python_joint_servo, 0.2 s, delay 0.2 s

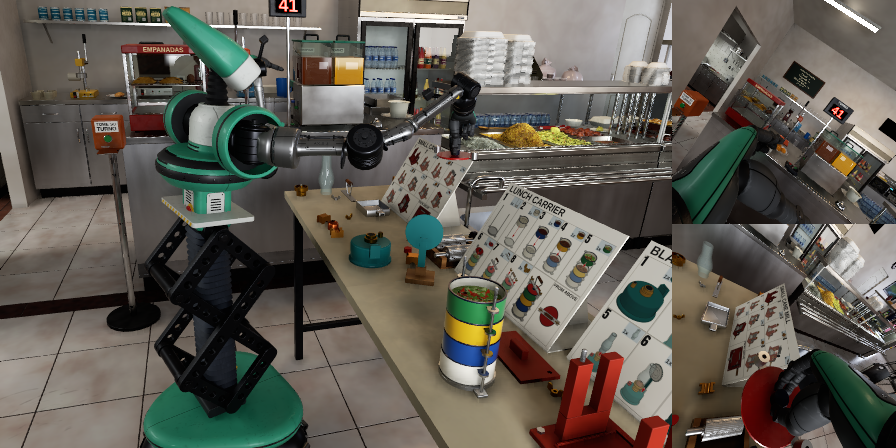R joints 89 44 -40 48 79 -93 -43, 613 -403 331, 3 -1 -100, 75 66 1, 18, tips 15 29 124, 23 61 125, 5 63 125, -10 43 56, -22 41 51. L joints 52 -6 -1 138 115 90 -112, 402 376 533, 90 40 -16, 36 -91 -22, 96, tips 15 12 123, 21 -106 124, 4 -106 125, -13 -107 122, -28 -104 102. Torso joints 293. Base. Camera -560 -1425 646, 55 76 -35, 82 -58 2
right.servo_j([1.561, 0.776, -0.695, 0.844, 1.381, -1.616, -0.743])
right.gripper.move(0.018)
right.move_thumb(0.015, 0.029, 0.124)
right.move_index(0.023, 0.061, 0.125)
right.move_middle(0.005, 0.063, 0.125)
right.move_ring(-0.010, 0.043, 0.056)
right.move_little(-0.022, 0.041, 0.051)
left.servo_j([0.903, -0.098, -0.021, 2.416, 2.011, 1.575, -1.962])
left.gripper.move(0.096)
left.move_thumb(0.015, 0.012, 0.123)
left.move_index(0.021, -0.106, 0.124)
left.move_middle(0.004, -0.106, 0.125)
left.move_ring(-0.013, -0.107, 0.122)
left.move_little(-0.028, -0.104, 0.102)
torso.move(0.293)
base.move(0.000, 0.000, 0.000)

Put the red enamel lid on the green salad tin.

right.servo_j([1.568, 0.766, -0.701, 0.832, 1.375, -1.615, -0.744])
right.gripper.move(0.003)
right.move_thumb(0.017, 0.046, 0.119)
right.move_index(0.022, 0.052, 0.122)
right.move_middle(0.005, 0.056, 0.122)
right.move_little(-0.021, 0.041, 0.051)
left.servo_j([0.900, -0.097, -0.012, 2.411, 2.020, 1.569, -1.958])
base.move(-0.019, -0.019, -0.067)
